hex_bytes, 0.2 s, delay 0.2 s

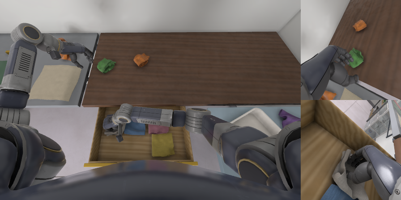R -208 721 175, 6 100 0, -100 6 -1, 19, tips 16 31 124, 21 65 125, 4 66 125, -13 67 122, -28 69 110. L -339 490 464, 1 100 0, -71 1 -70, 41, tips 15 -19 125, 21 -74 125, 4 -75 125, -13 -75 121, -28 -77 109. Base. Head 0 63. Camera 1413, 0 89 45, 100 0 0

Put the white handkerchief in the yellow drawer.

8037FC7FF800800800A927FF7C37F27F88527FC80084D7F980083F8007FF83D800800800800800800800949800800800800800800800800800800800800800800800800800800800800
